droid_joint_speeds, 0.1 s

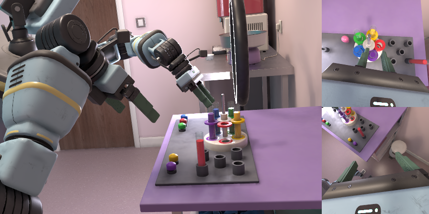R joints 98 44 -32 131 -91 99 27, 428 -153 278, 39 47 -79, 77 -64 0, 110. L joints 143 68 -112 121 -108 62 50, 543 313 162, 58 -8 -81, -14 -99 -1, 35. Torso joints 404. Camera 641 -867 482, -21 94 -26, 98 19 -11

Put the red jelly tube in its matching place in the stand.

[0.00, 0.00, 0.00, 0.01, 0.00, 0.00, 0.01, 0.00, 0.20, -0.38, 0.02, 0.02, 0.27, 0.02, 0.11, 0.62, 0.000]
